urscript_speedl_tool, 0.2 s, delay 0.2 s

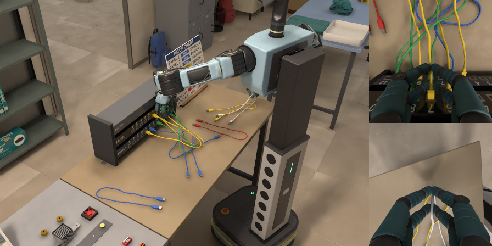R 418 1161 1881, 0 100 0, 65 0 -76, 0, tips 19 -3 131, 19 8 132, -19 5 131, -19 -4 131. L -102 1086 1573, 0 100 0, -54 0 -84, 0, tips 18 7 132, 19 -9 132, -19 -7 131, -19 10 130. Base. Camera 1219, 0 59 81, 100 0 0

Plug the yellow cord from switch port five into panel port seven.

speedl(in_tool([0.000, 0.000, 0.000, 0.00, 0.00, 0.00]), a=5) # right
rq_move(255) # right
set_thumb([0.000, 0.000, 0.000]) # right
set_index([0.000, 0.000, 0.000]) # right
set_middle([0.000, 0.000, 0.000]) # right
set_ring([0.000, 0.000, 0.000]) # right
speedl(in_tool([0.022, -0.014, -0.033, 0.00, 0.00, 0.00]), a=5) # left
rq_move(255) # left
set_thumb([0.000, 0.114, 0.072]) # left
set_index([0.000, -0.127, 0.117]) # left
set_middle([0.000, -0.120, 0.114]) # left
set_ring([0.000, 0.116, 0.102]) # left
set_base([0.000, 0.000, 0.00])
